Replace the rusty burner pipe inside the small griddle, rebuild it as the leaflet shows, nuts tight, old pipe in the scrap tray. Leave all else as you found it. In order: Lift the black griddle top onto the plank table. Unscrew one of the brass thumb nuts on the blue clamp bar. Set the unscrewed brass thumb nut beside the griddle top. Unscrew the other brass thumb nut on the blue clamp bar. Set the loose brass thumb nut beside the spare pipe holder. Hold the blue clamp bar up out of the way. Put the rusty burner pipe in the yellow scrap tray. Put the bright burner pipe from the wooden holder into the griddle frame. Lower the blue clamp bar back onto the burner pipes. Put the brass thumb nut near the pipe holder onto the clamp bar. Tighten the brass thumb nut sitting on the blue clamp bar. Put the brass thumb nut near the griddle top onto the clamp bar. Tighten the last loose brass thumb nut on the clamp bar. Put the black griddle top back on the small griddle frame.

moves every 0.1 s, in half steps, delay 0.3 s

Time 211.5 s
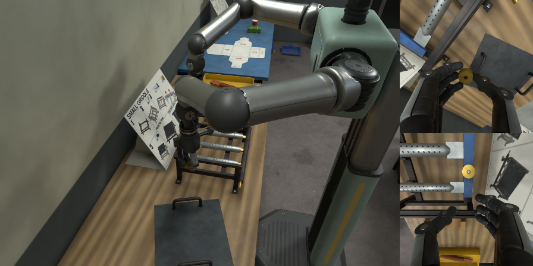C538 R496689537500600500401500517037t500472645i523526647m500527647r477526647e547589578 L490689450501600500542500409025t500521645i523485645m500478648r477488645e515589387

R526492582 L498498563500468500500e482510561
R521492565 L498498563501468502500e485504563
R516494547 L497498561501466502500e488492566
R509496524 L497500561500466500500e490494565
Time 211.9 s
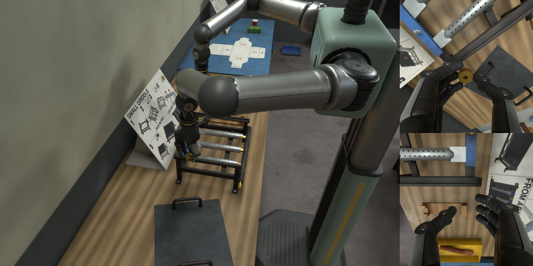C538 R502687559500600500401500517037t500472645i523526647m500527647r477526647e560585595 L488689464500600499564499423025t500521645i523485645m500478648r477488645e511588401

L495504560502466499500e493508562
R501496498500500500500 L493510556502466501500
L492516552501468502500
R501496498 L491522546501470502500
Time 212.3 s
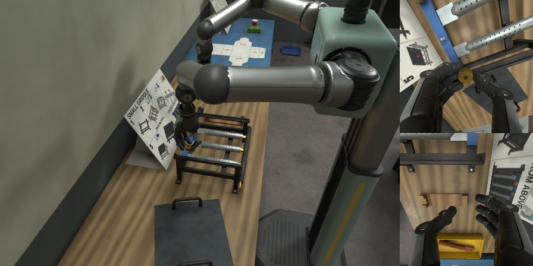C538 R504686565500600500401500517037t500472645i523526647m500527647r477526647e563585598 L487689478500600499581499442025t500521645i523485645m500478648r477488645e509588414

L491528540500472500500
L492524529500476500500
L495516520501484502500
L498508509501492502500
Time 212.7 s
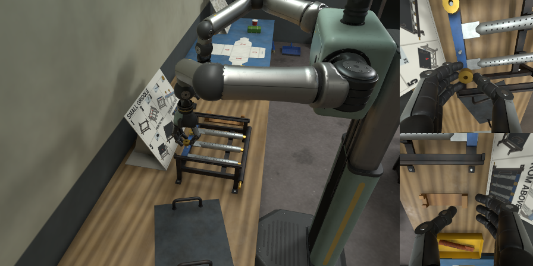C538 R504686565500600500401500517037t500472645i523526647m500527647r477526647e564585598 L485695489500600499593500463025t500521645i523485645m500478648r477488645e508594426

hold
hold
hold
hold
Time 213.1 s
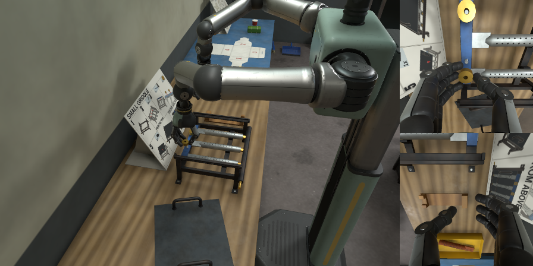C538 R504686565500600500401500517037t500472645i523526647m500527647r477526647e564585598 L484697492500600499595500470025t500521645i523485645m500478648r477488645e508596429

hold
R501498498 L501496496
R501498496
hold
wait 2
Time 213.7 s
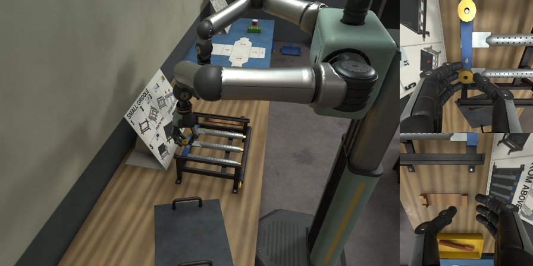C538 R504686565500600500401500517037t500472645i523526647m500527647r477526647e563585598 L484697492500600499595500470025t500521645i523485645m500478648r477488645e508596429

L504504507
L509510516
L510514520
L509512518
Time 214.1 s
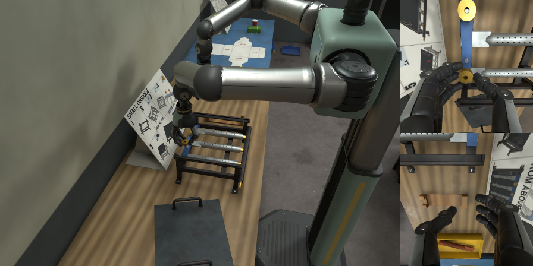C538 R504686565500600500401500517037t500472645i523526647m500527647r477526647e563585598 L484697492500600499595500470025t500521645i523485645m500478648r477488645e509596430

L505510509
L501506502
hold
L501500496
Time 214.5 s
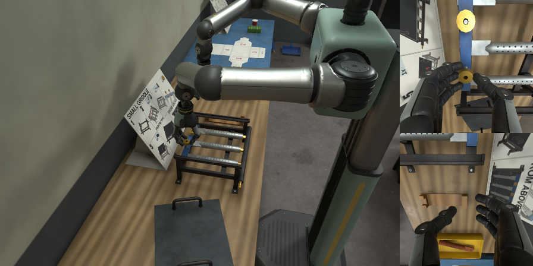C538 R504686565500600500401500517037t500472645i523526647m500527647r477526647e563585598 L485700496500600499595500470025t500521645i523485645m500478648r477488645e509598433

L503500495t500494498m500510497
L505500494
L505500496
L506500498
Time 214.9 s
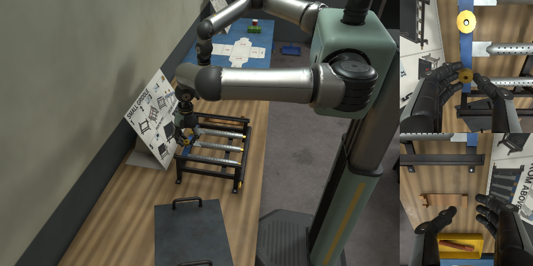C538 R504686565500600500401500517037t500472645i523526647m500527647r477526647e563585598 L485701496500600499595500470025t500521645i523485645m500478648r477488645e509599433

L504498501
L502498501
hold
L500500500t500493498m500511497
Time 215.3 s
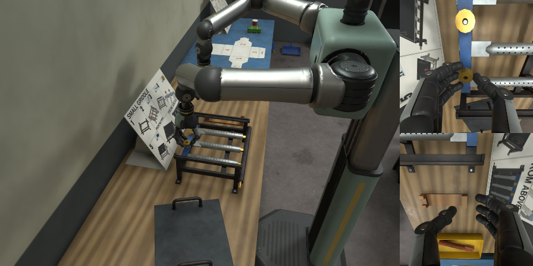C538 R504686565500600500401500517037t500472645i523526647m500527647r477526647e563585598 L485701496500600499595500470025t500521645i523485645m500478648r477488645e509599433

hold
L499498496
L501498496
L503498495
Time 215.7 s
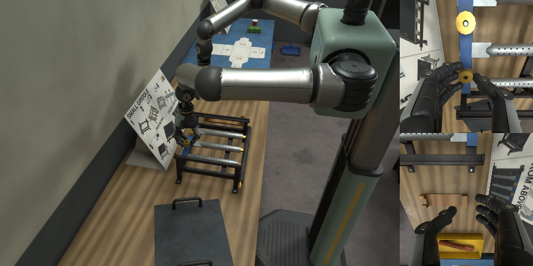C538 R504686565500600500401500517037t500472645i523526647m500527647r477526647e563585598 L485702497500600499595500470025t500521645i523485645m500478648r477488645e509599434

hold
hold
Lt500494498m500510497
hold
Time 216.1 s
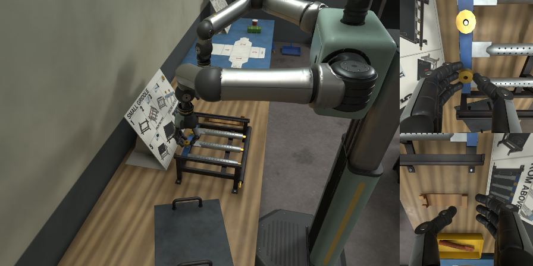C538 R504686565500600500401500517037t500472645i523526647m500527647r477526647e563585598 L485702496500600499595500470025t500521645i523485645m500478648r477488645e509599433

hold
L501500498
L501504498
L504506499
L503506497500508500500
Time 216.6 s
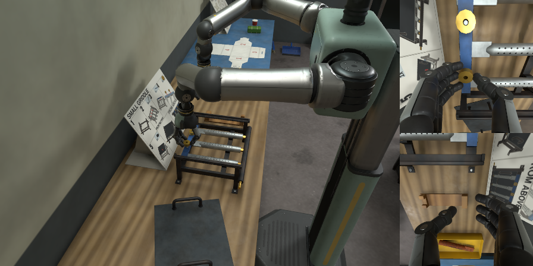C538 R504686565500600500401500517037t500472645i523526647m500527647r477526647e563585598 L485702496500600499595500470025t500521645i523485645m500478648r477488645e509599433

L501504498500546500500e503490510
L501502496500586500500
L501500496500606500500t500493498i500501500m500511497e501472516
L501500496500612500500t500492498r500501500
